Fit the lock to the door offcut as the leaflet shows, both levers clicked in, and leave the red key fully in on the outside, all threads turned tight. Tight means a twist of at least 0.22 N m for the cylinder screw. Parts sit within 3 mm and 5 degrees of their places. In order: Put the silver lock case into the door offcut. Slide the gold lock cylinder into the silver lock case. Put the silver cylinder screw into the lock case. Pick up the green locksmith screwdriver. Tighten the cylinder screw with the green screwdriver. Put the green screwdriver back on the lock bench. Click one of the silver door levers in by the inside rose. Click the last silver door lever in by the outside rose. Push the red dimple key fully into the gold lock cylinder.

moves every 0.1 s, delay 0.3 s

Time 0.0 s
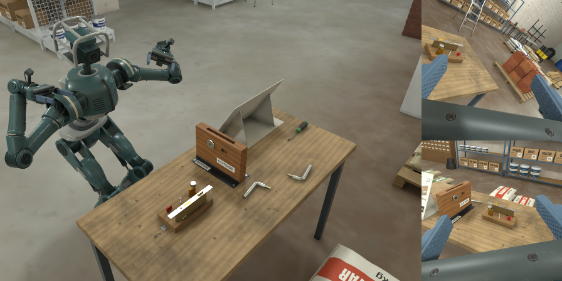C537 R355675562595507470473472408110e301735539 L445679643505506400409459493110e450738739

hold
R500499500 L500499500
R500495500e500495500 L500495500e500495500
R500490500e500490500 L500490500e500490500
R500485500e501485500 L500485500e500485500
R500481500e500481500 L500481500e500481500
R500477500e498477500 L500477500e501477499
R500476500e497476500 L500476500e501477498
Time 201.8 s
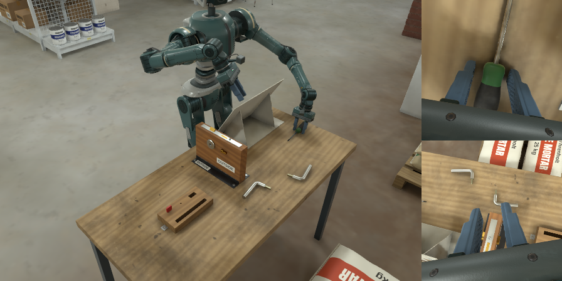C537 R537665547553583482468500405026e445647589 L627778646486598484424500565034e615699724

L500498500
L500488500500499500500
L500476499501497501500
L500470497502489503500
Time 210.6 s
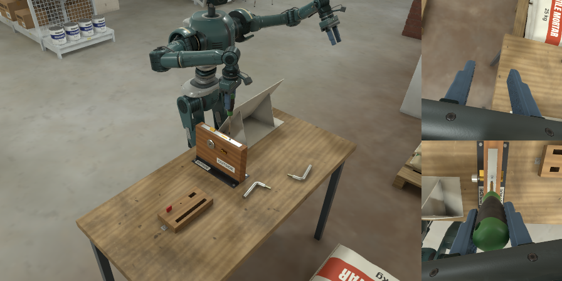C537 R525684564500600500464500407033e455645586 L667665683542582460431500428043e624659766

R501502498500443500500
R502501498500443500500
R502501499500444500500
R502501499500443500500e501499500
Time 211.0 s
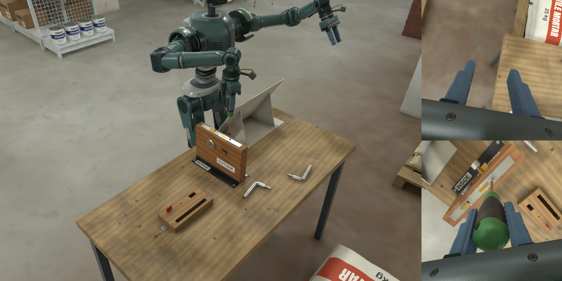C537 R526685563500600500546500411033e456646586 L667665682542582460431500428043e624659766

R502502499500443500500
R502501499500443500500
R502502498500443501500
R502501498499444500500
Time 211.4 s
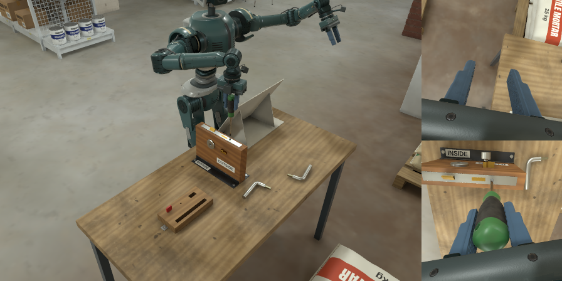C537 R527686563500600500597500474033e457646586 L667665682542582460431500428043e624659766

R502502499500443500500
R501501499500447500500e501499500
R501501499500467501500
hold
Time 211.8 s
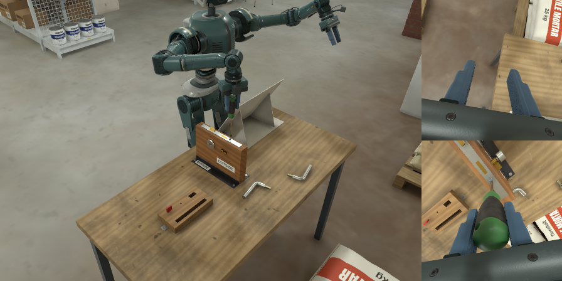C537 R528687562500600500583500556033e458648585 L667665682542582460431500428043e624659766

R500500500500498500500
hold
hold
hold
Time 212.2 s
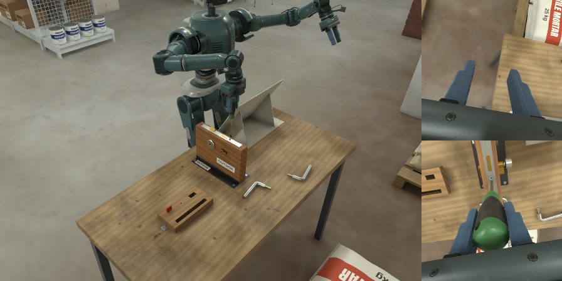C537 R528687562500600500563500577033e458647585 L667665682542582460431500428043e624659766

R499500502
R497501504
R496501504
hold
hold
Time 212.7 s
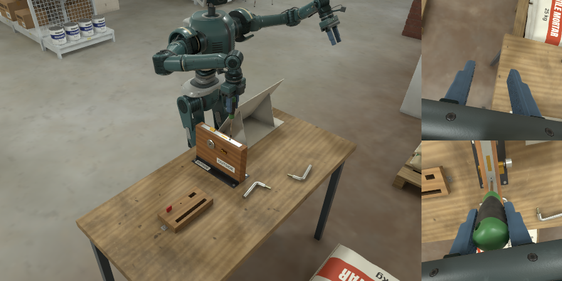C537 R528687562500600500563500577033e457648585 L667665682542582460431500428043e624659766

R500502500
R500504500
R500504500
R500504500
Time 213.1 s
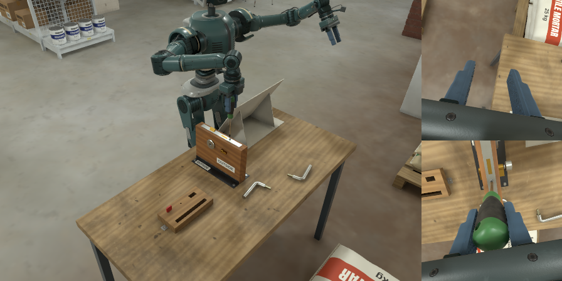C537 R527688563500600500564500577033e457648585 L667665682542582460431500428043e624659766

R500504500
R500500500
hold
hold
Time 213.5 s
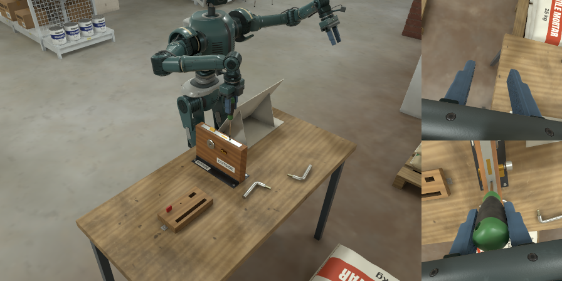C537 R527689563500600500564500577033e456648585 L667665682542582460431500428043e624659766

hold
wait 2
R500501500
R499502501499503500500
R499503501500523500500
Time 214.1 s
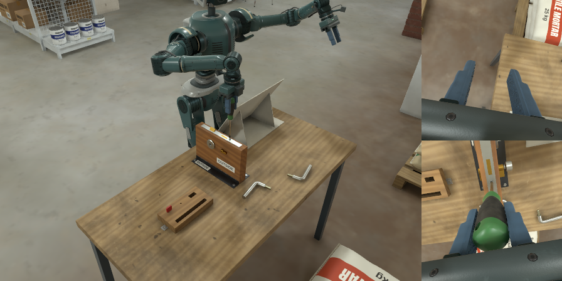C537 R527689563500600500564500577033e456648585 L667665682542582460431500428043e624659766

R500503500500544499500
R500503500501554499500
R500503500501556499500
R500503500501557499500e498497501
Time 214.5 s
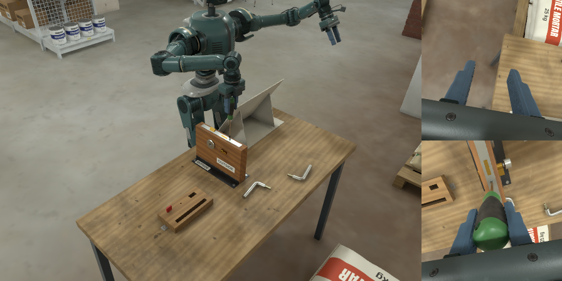C537 R526689563500600499585500552033e456649585 L667665683542582460431500428043e624659766

R500503500501557499500
R501503500500556499500
R501503500500557499500
R501503500500557499500
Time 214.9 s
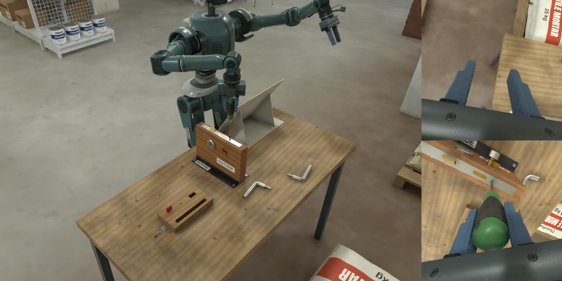C537 R526689563500600500596500473033e456648586 L667665683542582460431500428043e624659766

R500502500501556499500e498497501
R500501500501557499500
R500501500500556499500
R500500500500555499500
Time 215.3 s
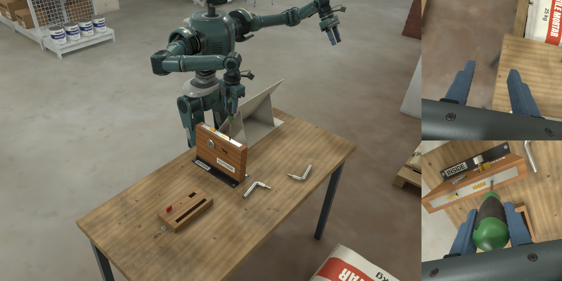C537 R526690563500600499543500410033e456647586 L667665682542582460431500428043e624659766

R500500499500556499500
R500500499500557499500e499496501
R500500499500557500500
R500500500499557500500
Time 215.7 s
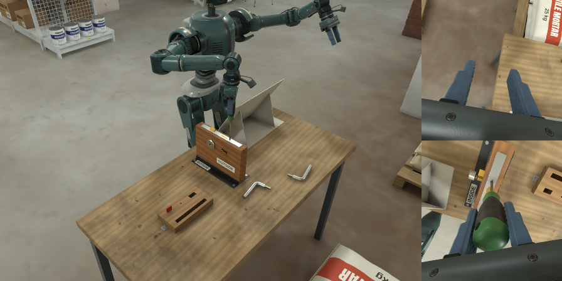C537 R526690563500600500463500407033e456647586 L667665682542582460431500428043e624659766

R499500500499555500500
R499500499500556500500e499496501
R499500499500557500500
R499500500500556501500
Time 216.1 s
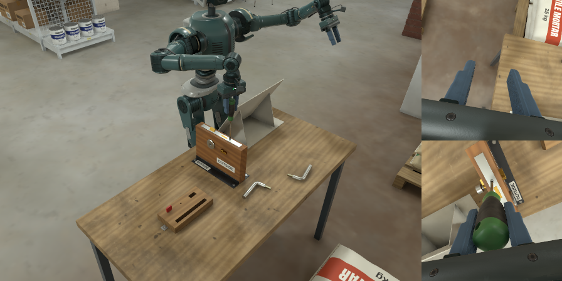C537 R526690563501600500406501466033e455646586 L667665683542582460431500428043e624659766

R499500500500556501500
R499500500500556501500
R498500500500556501500e501495501
R498500500500556501500
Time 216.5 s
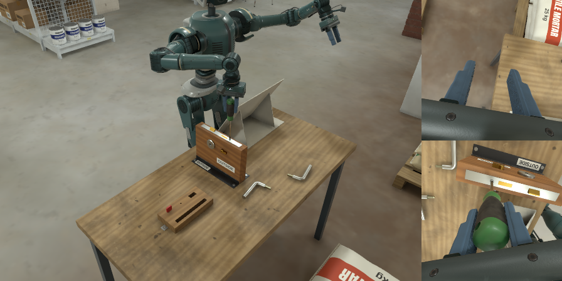C537 R526690563501600500412501547033e455645586 L667665682542582460431500428043e624659766

R499501501501552501500
R499501501501532501500
R499500501501512501500
hold
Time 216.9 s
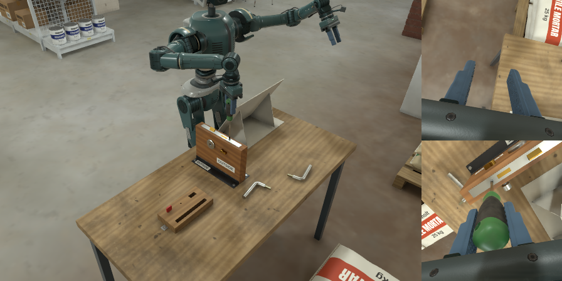C537 R526690563501600499474501597033e454644587 L667665682542582460431500428043e624659766

hold
R499498500501496502500
R500496500501488502500
R500495499500470501500
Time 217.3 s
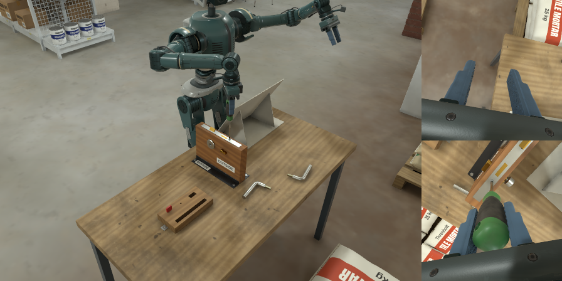C537 R526690563501600499484501599033e454644587 L667665682542582460431500428043e624659766

R501495499500452500500e501498500
R501497499500445500500e501498500
R501498500499444500500
R501499500499443500500
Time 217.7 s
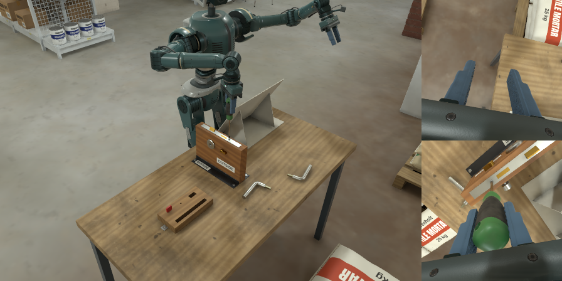C537 R526688563500600500445500583033e455644587 L667665682542582460431500428043e624659766

R501500500500443501500
R500500500500443501500
R500500500500443500500
R501500500500443500500e500500500
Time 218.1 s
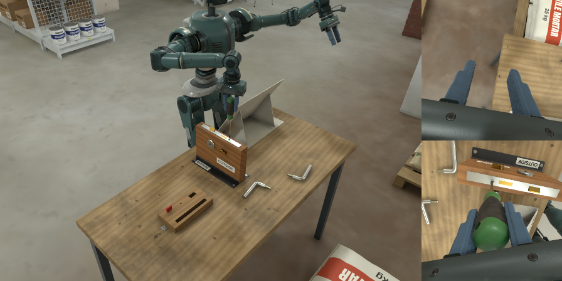C537 R526688563500600500401500513033e456645586 L667665682542582460431500428043e624659766

R501500500500443500500
R501499500500443500500
R500500500500442500500
R500499500499442500500
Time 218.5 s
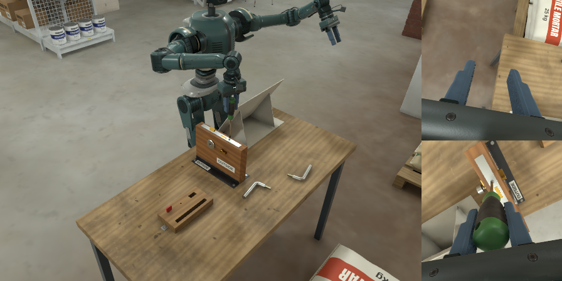C537 R527688563500600500424500435033e456645586 L667665682542582460431500428043e624659766

R500500501499443501500e501499500
R500500501500442501500
R500499501500442500500
R500500500500443500500
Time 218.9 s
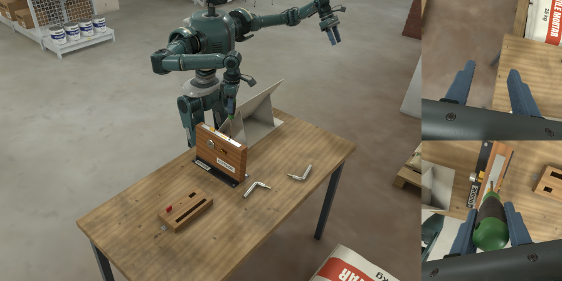C537 R527688563500600499500499400033e456646586 L667665682542582460431500428043e624659766

R500500500500442501500
R500500500500442501500e501499500
R500500501500442500500
R500499501500442500500
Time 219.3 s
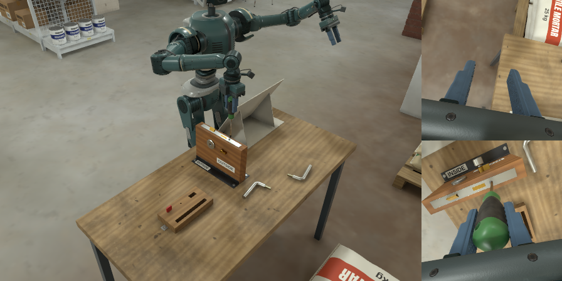C537 R527688563500600500576500435033e456648585 L667665682542582460431500428043e624659766

R499500500500446501500
R500501500500466501500
R500502500500488500500
R500505500
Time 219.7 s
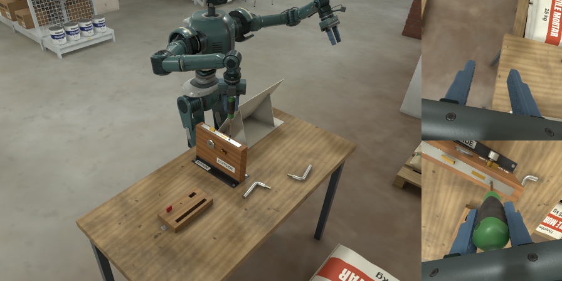C537 R527688563500600500599500513033e456648585 L667665682542582460431500428043e624659766

R500507500
R500505500
hold
hold
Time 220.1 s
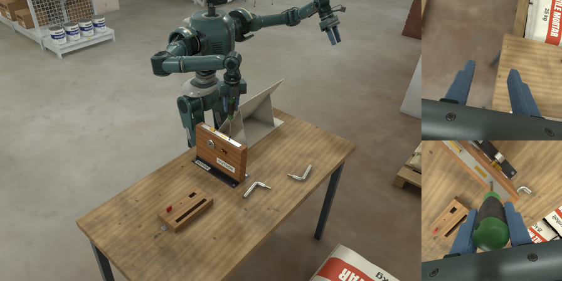C537 R527689563500600500597500524033e456649585 L667665683542582460431500428043e624659766

R499500499
R499496498
R499495498
R500497500
hold
